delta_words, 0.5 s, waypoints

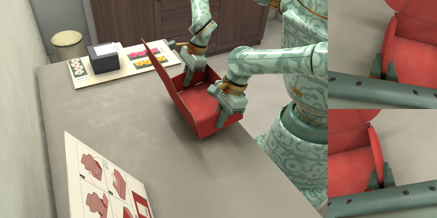R 59 633 878, -26 96 -10, -37 0 93, 8. L 148 633 661, -25 96 -11, -38 0 93, 8. Base. Camera 703, -2 66 76, 100 3 0

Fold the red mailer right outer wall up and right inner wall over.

R left 2 down 10 near 5 tipnear 2 tipleft 4 close 8 L left 5 down 11 away 1 tipnear 1 tipleft 4 close 8 B500500500
